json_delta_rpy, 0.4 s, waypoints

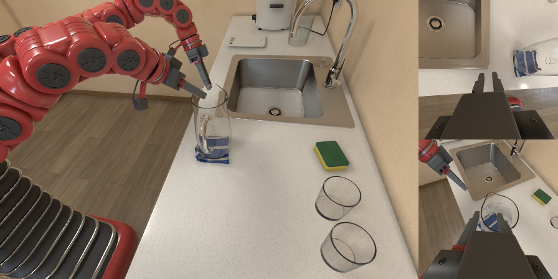R 698 308 1090, 35 57 -74, 86 -51 0, 40. L 681 507 982, 36 -21 -91, 9 -96 26, 18. Camera 866 -160 1418, -20 66 -72, 97 21 -8

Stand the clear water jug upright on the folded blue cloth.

{"right": {"position": {"x": 11.4, "y": -72.8, "z": 36.4}, "rotation": {"roll": -2.8, "pitch": 1.9, "yaw": -5.6}}, "left": {"position": {"x": 0.2, "y": -0.1, "z": 0.0}}}
